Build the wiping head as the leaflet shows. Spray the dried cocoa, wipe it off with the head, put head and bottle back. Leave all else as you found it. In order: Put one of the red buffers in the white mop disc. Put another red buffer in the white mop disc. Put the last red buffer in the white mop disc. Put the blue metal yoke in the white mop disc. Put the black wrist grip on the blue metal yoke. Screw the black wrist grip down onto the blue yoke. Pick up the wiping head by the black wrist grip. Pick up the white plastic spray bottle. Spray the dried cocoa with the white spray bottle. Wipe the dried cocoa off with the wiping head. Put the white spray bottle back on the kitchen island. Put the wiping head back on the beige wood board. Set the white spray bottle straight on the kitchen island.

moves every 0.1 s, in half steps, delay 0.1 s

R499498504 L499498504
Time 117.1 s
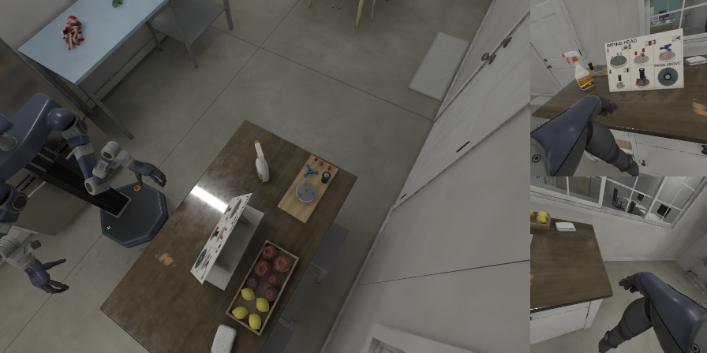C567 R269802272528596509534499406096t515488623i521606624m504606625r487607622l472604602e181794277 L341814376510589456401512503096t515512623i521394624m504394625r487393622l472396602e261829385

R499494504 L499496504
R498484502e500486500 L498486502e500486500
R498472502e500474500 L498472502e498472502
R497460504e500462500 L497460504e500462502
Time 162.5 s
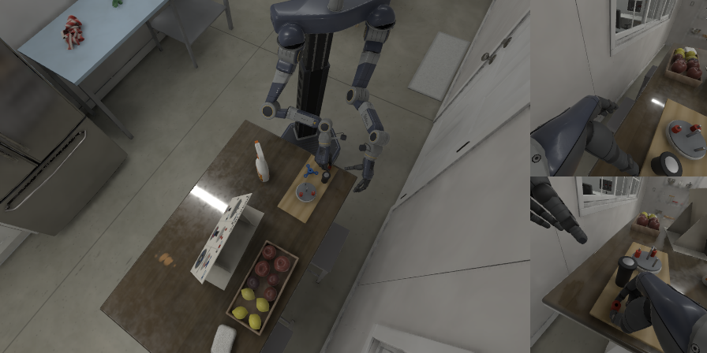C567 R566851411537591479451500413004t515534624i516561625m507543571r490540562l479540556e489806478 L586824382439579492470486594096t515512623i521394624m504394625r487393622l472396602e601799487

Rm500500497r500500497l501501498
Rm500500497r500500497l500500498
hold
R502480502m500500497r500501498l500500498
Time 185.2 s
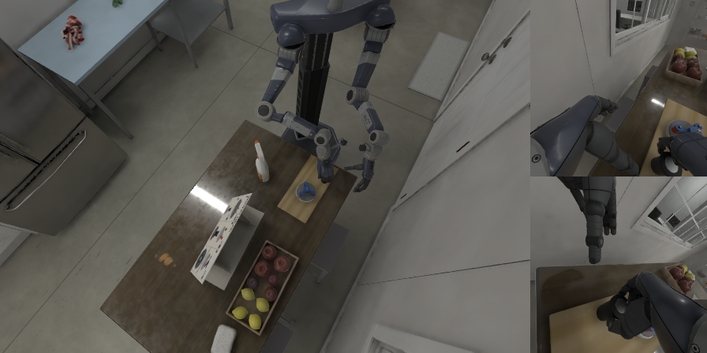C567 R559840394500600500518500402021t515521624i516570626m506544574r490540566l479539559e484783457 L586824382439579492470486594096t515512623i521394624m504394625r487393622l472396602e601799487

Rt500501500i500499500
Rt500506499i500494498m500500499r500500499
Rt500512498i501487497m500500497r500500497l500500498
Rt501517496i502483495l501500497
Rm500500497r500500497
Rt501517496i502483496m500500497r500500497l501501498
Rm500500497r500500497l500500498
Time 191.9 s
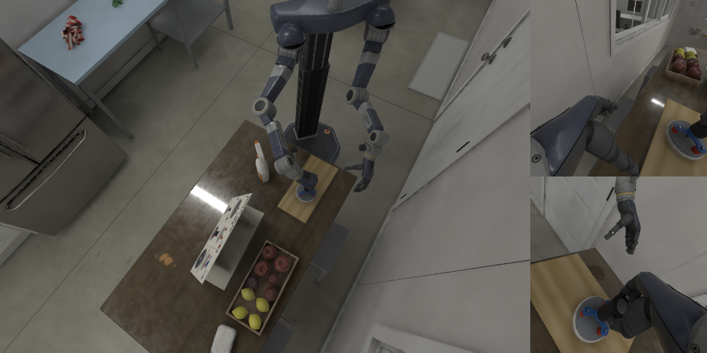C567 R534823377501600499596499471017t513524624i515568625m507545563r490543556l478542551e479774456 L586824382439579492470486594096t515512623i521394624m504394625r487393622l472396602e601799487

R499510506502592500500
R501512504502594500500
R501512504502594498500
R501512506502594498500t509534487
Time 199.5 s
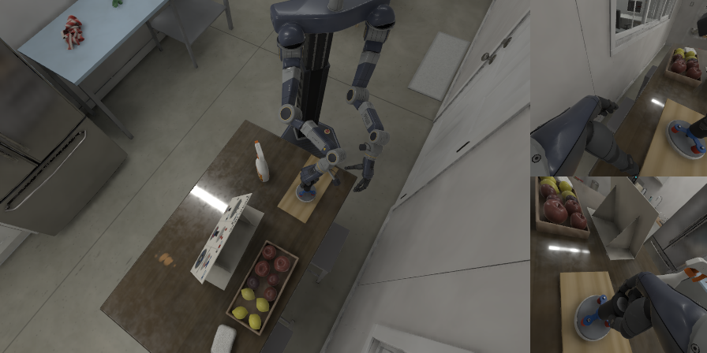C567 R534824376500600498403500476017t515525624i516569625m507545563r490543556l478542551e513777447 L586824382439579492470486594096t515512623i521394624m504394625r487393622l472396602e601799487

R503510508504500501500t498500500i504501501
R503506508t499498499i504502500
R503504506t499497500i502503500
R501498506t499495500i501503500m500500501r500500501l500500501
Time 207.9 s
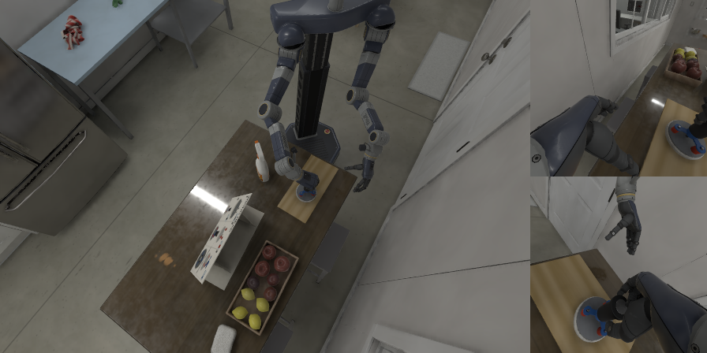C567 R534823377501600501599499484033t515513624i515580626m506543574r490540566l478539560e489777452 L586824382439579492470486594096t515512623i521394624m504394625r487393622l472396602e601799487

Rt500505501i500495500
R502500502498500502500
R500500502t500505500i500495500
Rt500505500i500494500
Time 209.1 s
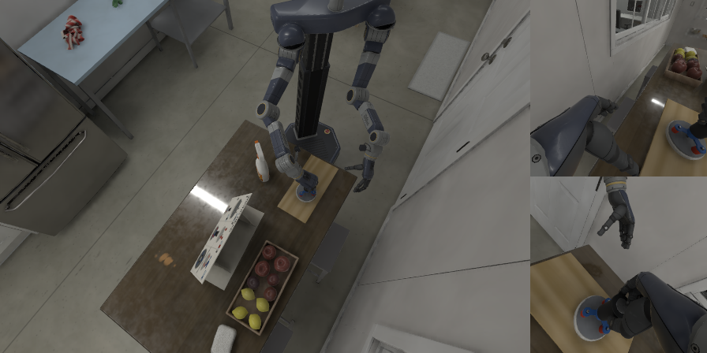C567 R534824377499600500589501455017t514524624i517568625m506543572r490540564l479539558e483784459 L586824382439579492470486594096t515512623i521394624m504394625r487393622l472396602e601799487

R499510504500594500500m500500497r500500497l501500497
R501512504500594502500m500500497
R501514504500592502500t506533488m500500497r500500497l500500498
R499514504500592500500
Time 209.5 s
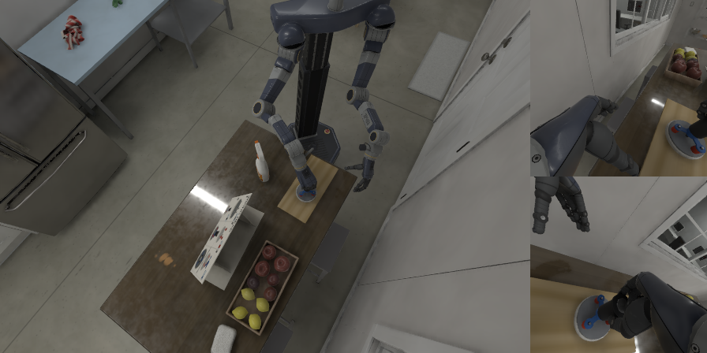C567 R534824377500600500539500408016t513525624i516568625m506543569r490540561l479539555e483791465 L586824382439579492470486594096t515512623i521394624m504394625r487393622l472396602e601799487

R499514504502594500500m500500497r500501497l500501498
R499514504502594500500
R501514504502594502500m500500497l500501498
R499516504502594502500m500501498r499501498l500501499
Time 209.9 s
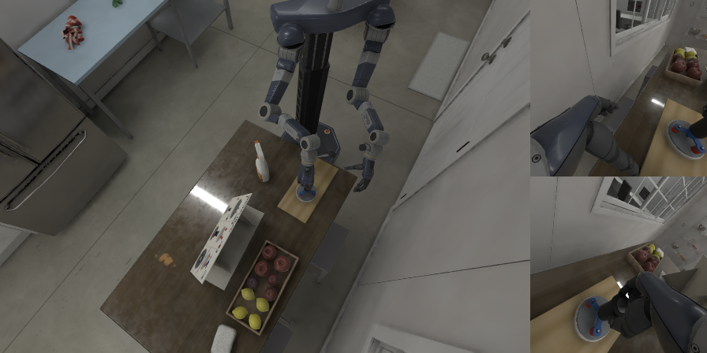C567 R534824376501600499470499405016t514525624i516568625m506543565r490541558l479540552e494793460 L586824382439579492470486594096t515512623i521394624m504394625r487393622l472396602e601799487

R499514504502594500500
R499514506502594500500
R501514504502594502500t506533487m500501499r500502499l500501499
R501514506504586503500
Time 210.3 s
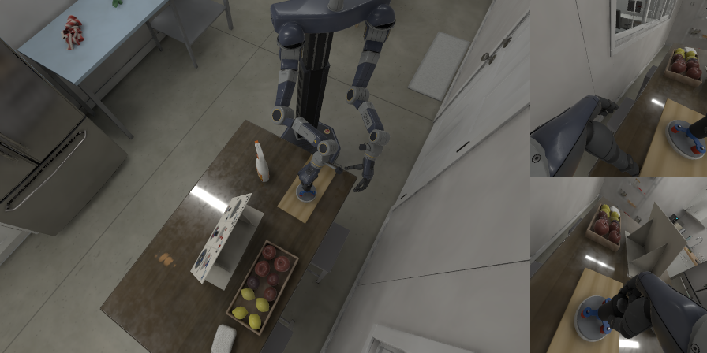C567 R534824376501600499415500447017t514525624i516568625m506544564r490542556l478541551e512786452 L586824382439579492470486594096t515512623i521394624m504394625r487393622l472396602e601799487

R501514506502550500500
R501514506502516500500
hold
hold
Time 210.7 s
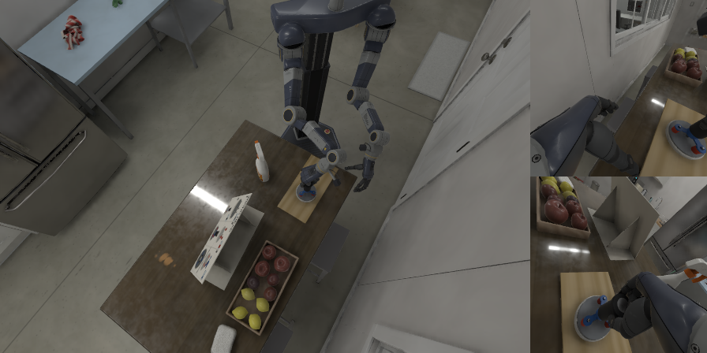C567 R534824376499600499403499476017t515525624i516569625m506545563r490543556l478542551e518782449 L586824382439579492470486594096t515512623i521394624m504394625r487393622l472396602e601799487

R501504504t504524493i503476492
R501506506t501507499i501493499
Rt500499500i500501500
R501504506t500498500i500502500
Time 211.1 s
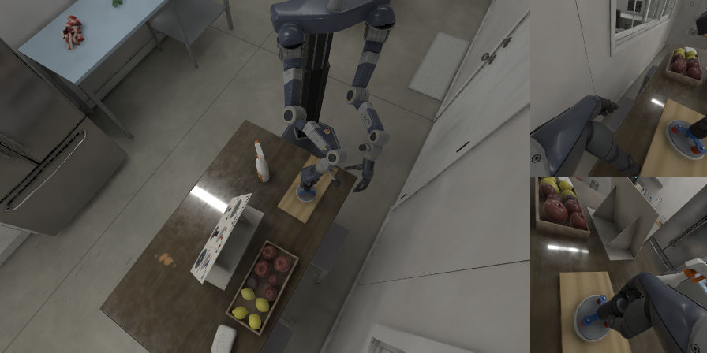C567 R534824376499600499403499476018t515524624i516570625m506545563r490543556l478542551e518782449 L586824382439579492470486594096t515512623i521394624m504394625r487393622l472396602e601799487

R501500504t500497500i500503500
R501496504t500495500i500503500m500500501
R501492504500492498500t500491500i500509500m500499505r500499502l500499501
R501492504502476498500i500507500m500499506r500498506l501498505
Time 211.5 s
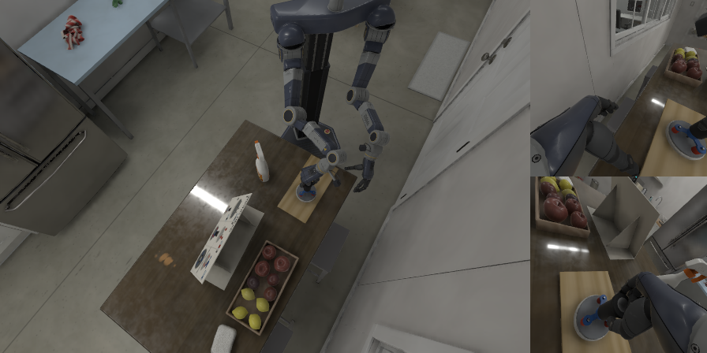C567 R534824376500600500403500475025t515520624i516574625m506545563r490543556l478542551e517783449 L586824382439579492470486594096t515512623i521394624m504394625r487393622l472396602e601799487

R499494504502444500500i499504500m500500506r500498504l500498504
R499496504500416500500m500500506r500498507l501499506
R499496506500404498500t500500501m500499505e418540539
R499496506500402498500r500499505l501500504
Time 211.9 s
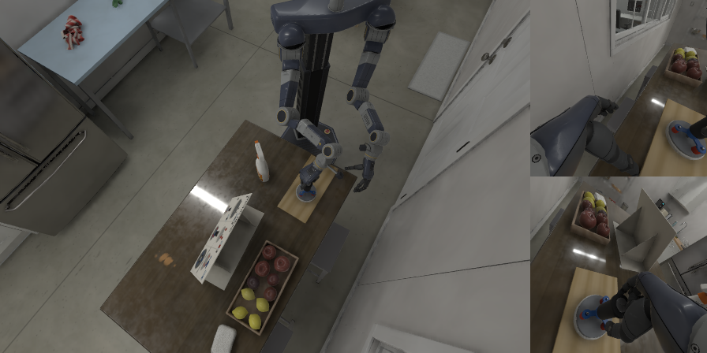C567 R534823377500600501426501433034t515513624i515579625m506544572r490540563l478539556e503791456 L586824382439579492470486594096t515512623i521394624m504394625r487393622l472396602e601799487

R499498504500402498500r500500502l500500502
R502498502500402498500m500500501e439514536
R502498502498402498500
R502498502498402498500
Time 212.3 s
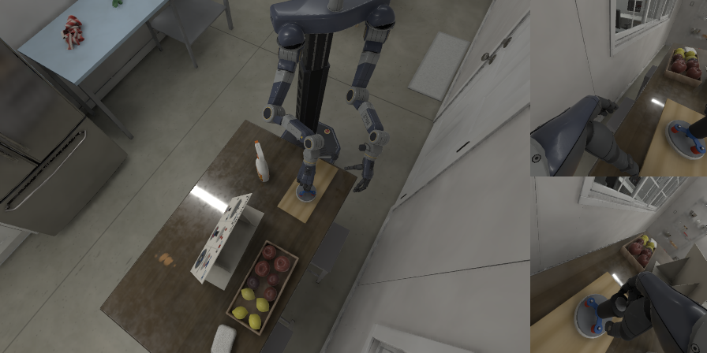C567 R534823377500600502493502400033t515514625i515579625m506543574r490540566l479539559e489795464 L586824382439579492470486594096t515512623i521394624m504394625r487393622l472396602e601799487

R500498502500404498500
R500498502500406498500e475472489
R500498502500408498500
R500498500500408498500
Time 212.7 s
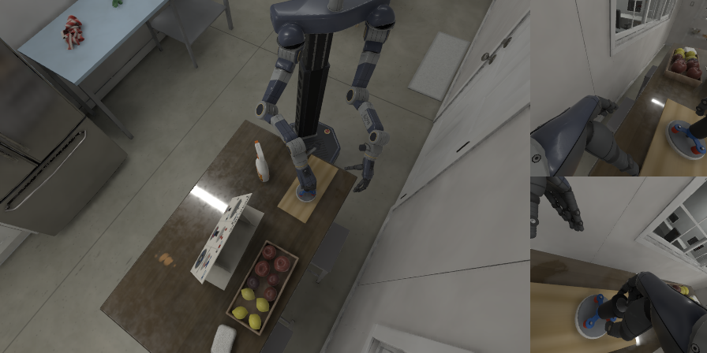C567 R534823377499600501561502421033t515514625i515579625m506543574r490540566l479539559e484790463 L586824382439579492470486594096t515512623i521394624m504394625r487393622l472396602e601799487

R502498500501406496500
R502498502501406496500
R504496503498434498500
R504494503498474500500
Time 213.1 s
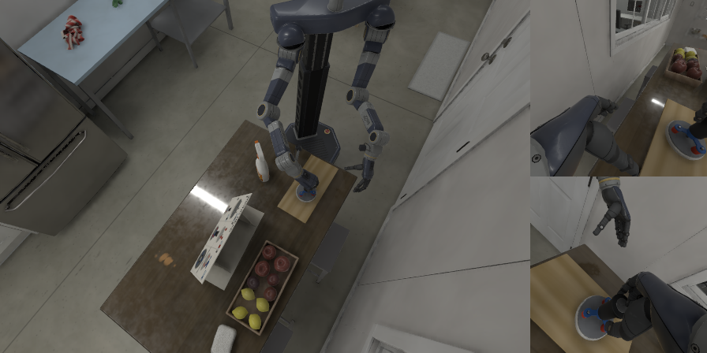C567 R534823377500600502598500478033t515514625i515579625m506543574r490540566l478539559e490779452 L586824382439579492470486594096t515512623i521394624m504394625r487393622l472396602e601799487

hold
R499496506500500500500
Rt500502500i500498500
R504500503t500505500i500495500
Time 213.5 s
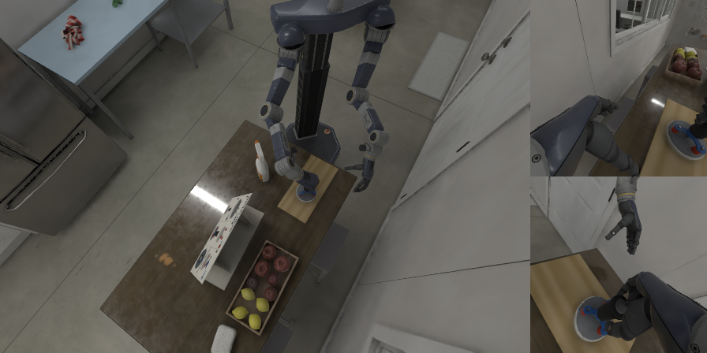C567 R534823377500600501599500483033t515514625i515579625m506543574r490540566l478539559e491779452 L586824382439579492470486594096t515512623i521394624m504394625r487393622l472396602e601799487

R506502499498500500500i500495500
Rt500505500i500495500
Rt500505500i500494500
Rt500505500i500494500
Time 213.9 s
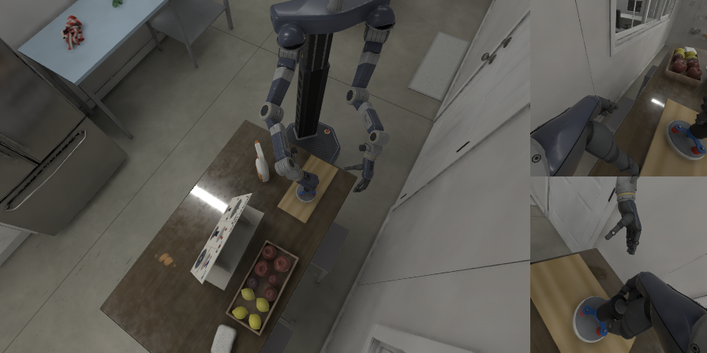C567 R534823376501600501599500484024t515519625i515574626m506543574r490540566l478539559e491779452 L586824382439579492470486594096t515512623i521394624m504394625r487393622l472396602e601799487

Rt500500499i500494500
R501498504498502500500i500494500
R502500502t500510498i501491498
R500504502500528502500t502524494i503479493m500500497r500501498l500500498
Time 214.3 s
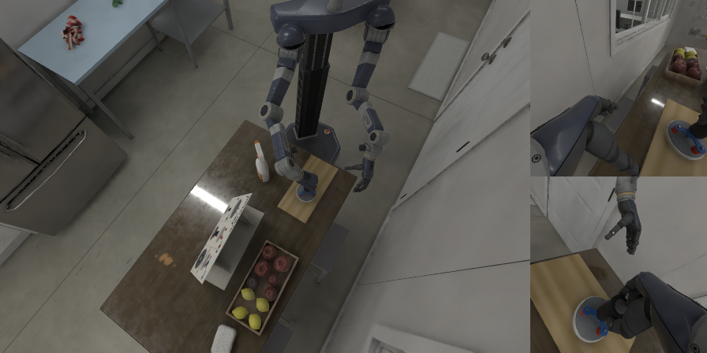C567 R534823377501600500599499483021t515520624i515568626m506543574r490540566l478539559e491779452 L586824382439579492470486594096t515512623i521394624m504394625r487393622l472396602e601799487

R499510504502568502500t503536489i505469487r500500497
R499512504500588500500t504537487i506468486m500500497r500500497l501500497
R499512504500592500500m500500497r500500497
R501512504502594500500t507535487m500500497r500500497l501501498
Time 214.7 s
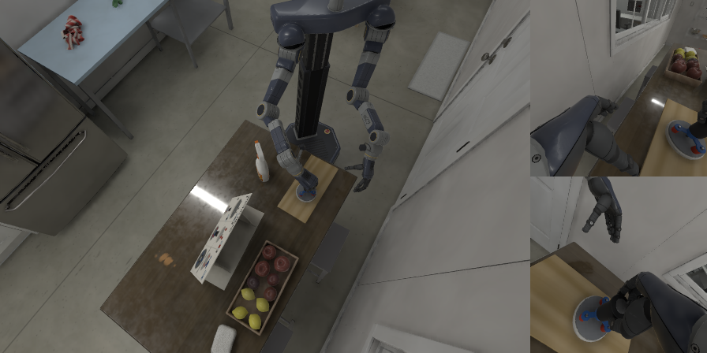C567 R534824376500600500578499437017t512523624i516567625m507543571r490540563l479539557e485790462 L586824383439579492470486594096t515512623i521394624m504394625r487393622l472396602e601799487

R502514502502594500500i506468486m500500497r500500497l501501498
R501514504502594500500t507534488m500500497r500500497l500500498
R501514504502594500500m500500497l500500498
R503516505502592502500m500500497r500501497l500500498
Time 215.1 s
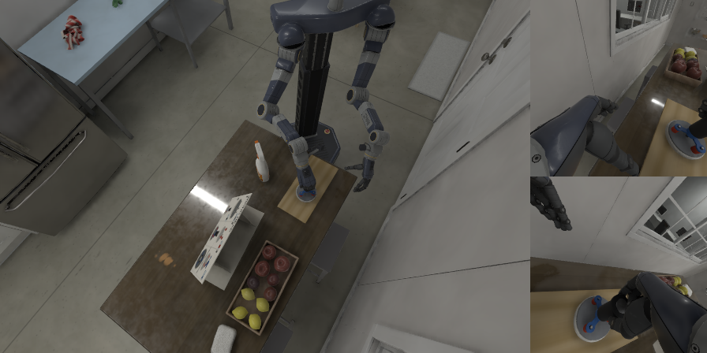C567 R534824376501600500518500402017t513524624i516568625m507544567r490540559l479540554e489796465 L586824382439579492470486594096t515512623i521394624m504394625r487393622l472396602e601799487

R503516505502592502500
R503514505502594500500t508534488m500501498l500501498
R503514505504594501500
R503516505504594503500m500501498r499501499
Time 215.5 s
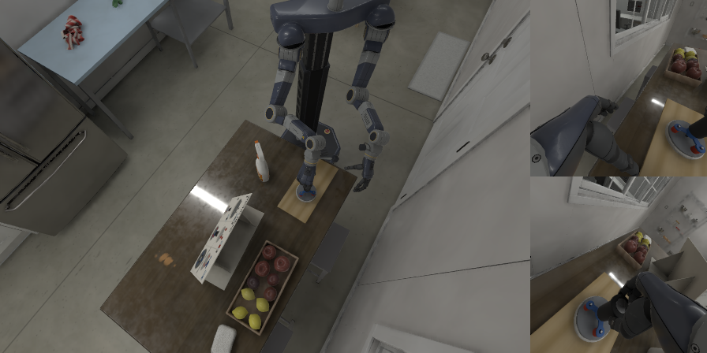C567 R534824376501600499450500413017t513524624i516568625m507544564r490541557l479541552e502794459 L586824382439579492470486594096t515512623i521394624m504394625r487393622l472396602e601799487

R503514505502594502500
R503514505502594500500
R505514505502580500500
R505514505502542500500
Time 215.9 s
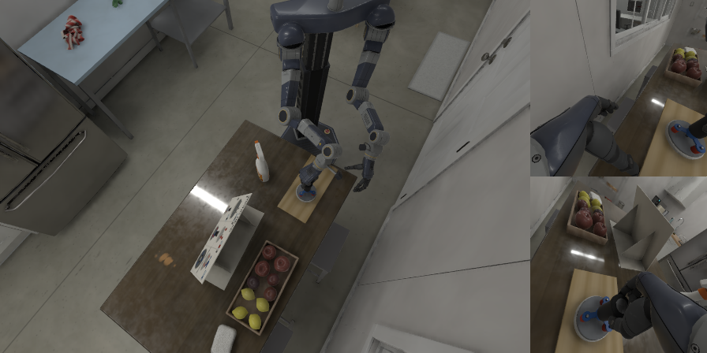C567 R534824376500600499406500466017t513524624i516568625m507545563r490542556l478541551e519785451 L586824382439579492470486594096t515512623i521394624m504394625r487393622l472396602e601799487

Rt509534487r500501499l500501500
hold
hold
R502504502t505521494i502479493
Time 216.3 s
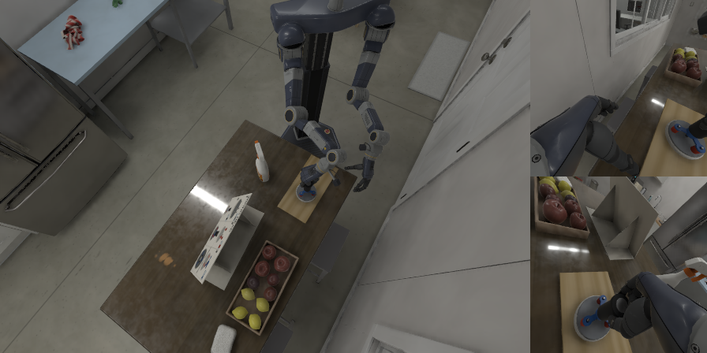C567 R534824377500600499403500477017t515525624i516568625m507545563r490543556l478542551e520784450 L586824383439579492470486594096t515512623i521394624m504394625r487393622l472396602e601799487

R504508503t500503499i500496499
R504508503502502500500t498499500i500501500
R503504505t499497500i501502500
R501500506t499496500i501502500
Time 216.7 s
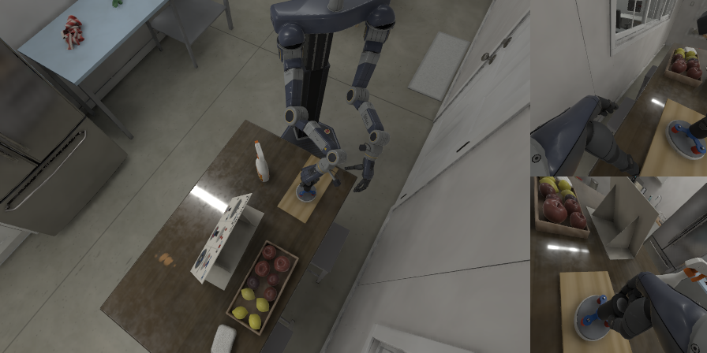C567 R534825376500600500403500477020t514523624i515571625m507545563r490543556l478542551e520784450 L587824382439579492470486594096t515512623i521394624m504394625r487393622l472396602e601799487

R501496506500498498500t500493500i501505500m500500502r500499502l500499501
R501492506502490500500t500491500i500509500m500499506r500497503l500499502
R501492504502476500500t501494501m500498507r500498506l501498505
R499496504502446500500i499503500m500499507r500499504l501499503
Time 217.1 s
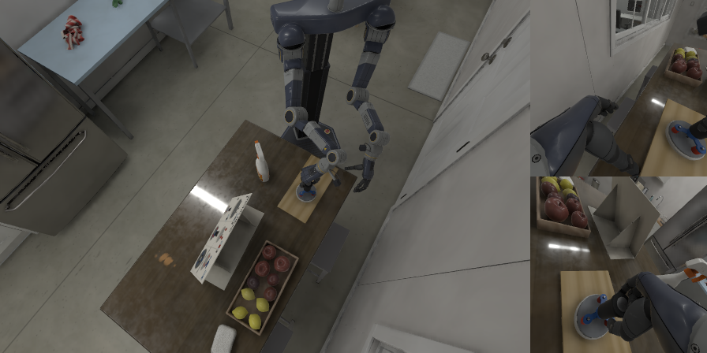C567 R534824377500600501404500472031t514515624i516579625m507544566r490540558l478541553e518786451 L586824382439579492470486594096t515512623i521394624m504394625r487393622l472396602e601799487

R499498504500416498500m500500506r500500503l501498504
R499498504500402498500r500500502l501498503
R501496504500400498500r500500502e426534540
R501498504500402498500r500500502l500500502
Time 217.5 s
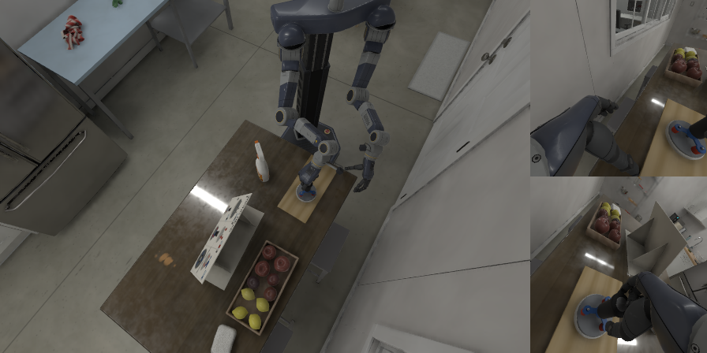C567 R534824377500600502440502420033t515514625i515580625m507543573r490540563l479539557e502795459 L586824382439579492470486594096t515512623i521394624m504394625r487393622l472396602e601799487

R502498502500402498500r500500502
R502498502498402498500r500500502e448506525
R502500502498402498500r500500502l500500501
R500500502500400498500
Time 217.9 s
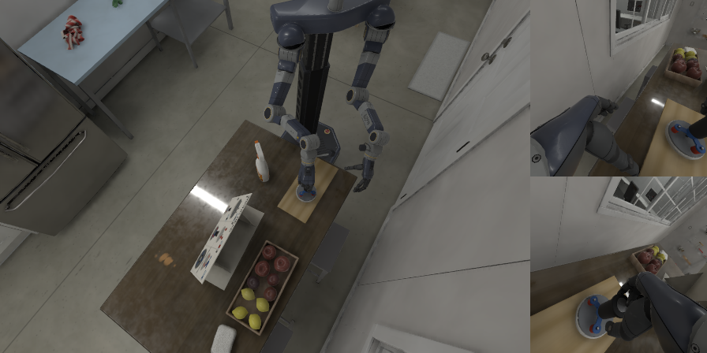C567 R534824377500600502511502401033t515514625i515580625m507543574r490540565l478539559e491798466 L586824382439579492470486594096t515512623i521394624m504394625r487393622l472396602e601799487

R500498502500400498500
R500498502501402496500
R500498500501402496500
R502496500500404498500
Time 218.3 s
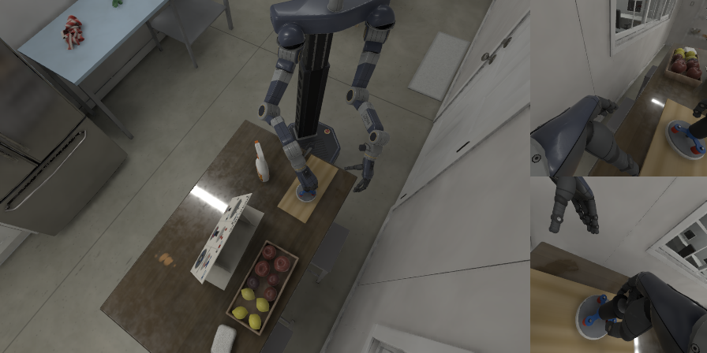C567 R534824377499600502577502436033t515514625i515580625m507543574r490540566l478539560e488790460 L586824382439579492470486594096t515512623i521394624m504394625r487393622l472396602e601799487

R504496503500410498500
R503496505498440498500
R501496504498478498500
hold
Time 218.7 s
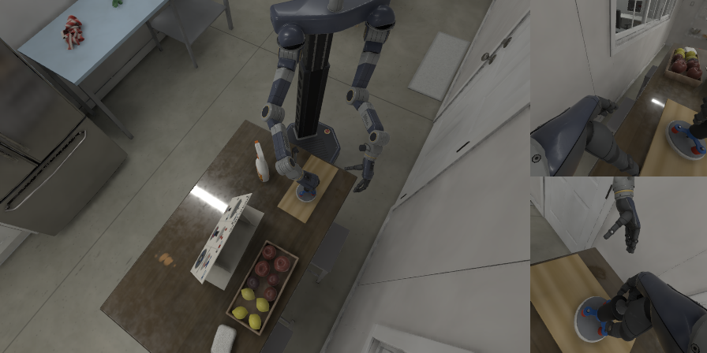C567 R534824377500600501599500484033t515514625i515580625m507543574r490540566l478539560e493780452 L586824382439579492470486594096t515512623i521394624m504394625r487393622l472396602e601799487

hold
R501498504
hold
Rt501505500i500495500
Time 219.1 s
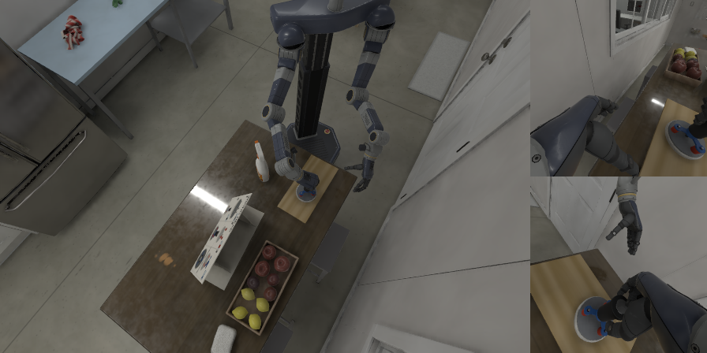C567 R534823377500600501599500484033t515514625i515580625m507543574r490540566l478539560e493780452 L586824382439579492470486594096t515512623i521394624m504394625r487393622l472396602e601799487

R502500502498500502500
R500500502t500505500i500495500
Rt500504500i500495500
Rt500504500i500495500
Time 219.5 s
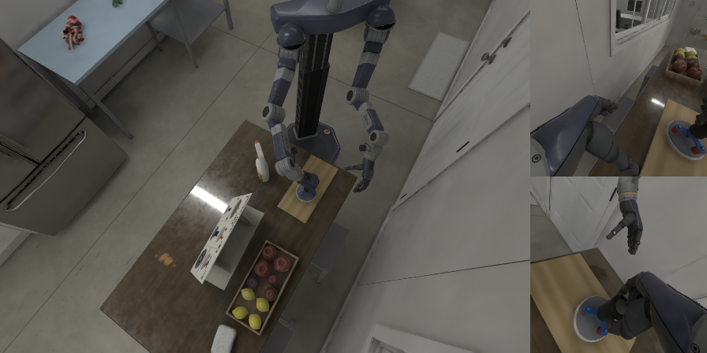C567 R534824377500600501599500484025t515519625i515574625m507543574r490540566l478539560e493781452 L586824382439579492470486594096t515512623i521394624m504394625r487393622l472396602e601799487

Rt500504500i500495500
Rt500505500i500495500
Rt500501500i500499500
R501504504500516500500t500512497i501489497m500500499r500500499l501501499
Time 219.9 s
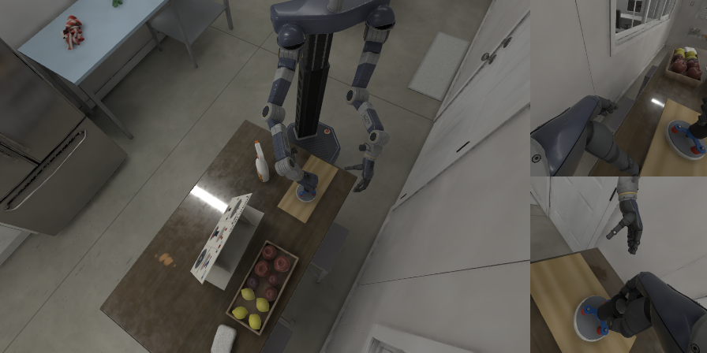C567 R534824377500600500599500484020t515522625i515570626m507543574r490540566l478539560e493781452 L586824382439579492470486594096t515512623i521394624m504394625r487393622l472396602e601799487

R501510504500552502500t502525492i503477492m500500497r500500497l501501498
R499512504500582502500t504536486i505467486l501500497
R499512504500592500500i505468487m500500497r500500497l501500497
R501512504500594500500i505467487m500500497r500500497
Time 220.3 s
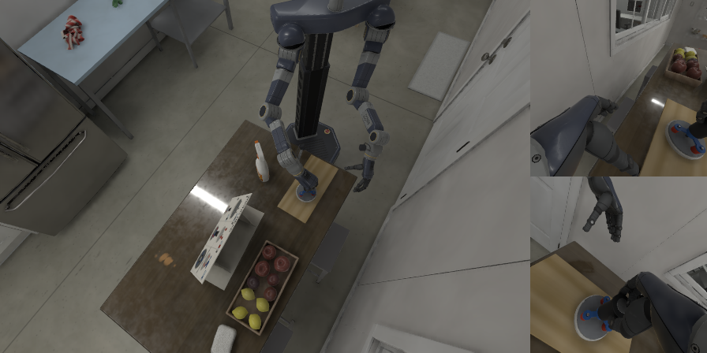C567 R534825377500600500577500437016t513525624i517568625m507544571r490540563l479539557e488792462 L586824383439579492470486594096t515512623i521394624m504394625r487393622l472396602e601799487

R502512502500594502500t506533488m500500497r500500497l500500498
R502514502502594502500t508533488m500500497r500500497l500500498
R502514502502594500500
R499516504502594502500m500500497r500501497l500501498
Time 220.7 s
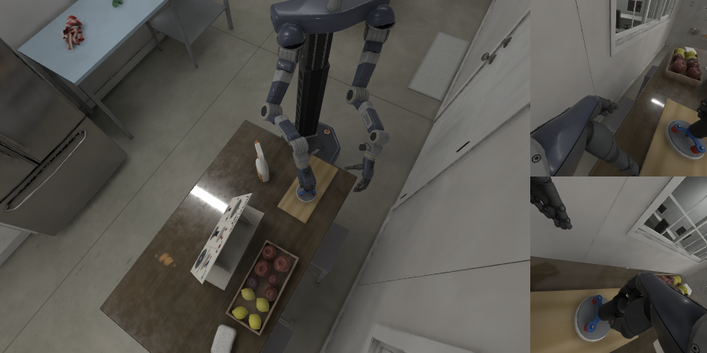C567 R534825377500600500517500401016t513525624i516568625m507544567r490540560l479539554e492799466 L586824382439579492470486594096t515512623i521394624m504394625r487393622l472396602e601799487

R499516504502596502500
R501516504502596502500m500500497l500501498
R501516504502594502500
R501516506502594502500m500501498r500501499l500501499
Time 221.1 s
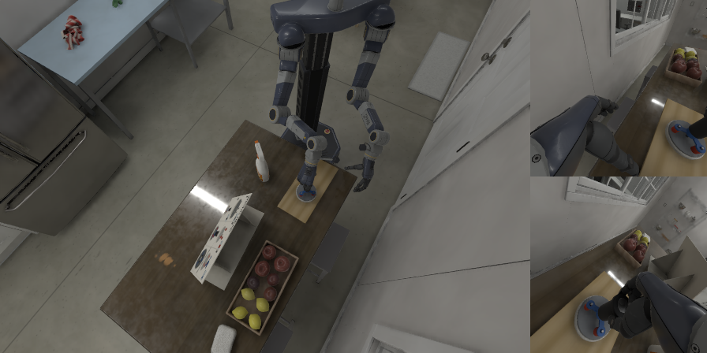C567 R534825376500600499448500415016t514525624i515568625m507544564r490541558l478541552e504798461 L586824382439579492470486594096t515512623i521394624m504394625r487393622l472396602e601799487

R499514506502596500500
R499514506502596500500
R501514506502590502500r499501499l500501499
R503514506504558503500
